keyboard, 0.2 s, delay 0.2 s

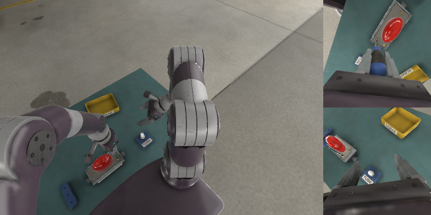R -102 678 428, -73 68 4, 5 -1 100, 85. L -223 665 250, -2 100 0, -90 -2 44, 30. Base. Camera 857, 0 82 58, 100 0 0

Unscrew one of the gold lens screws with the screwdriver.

L> d1 q24 x9
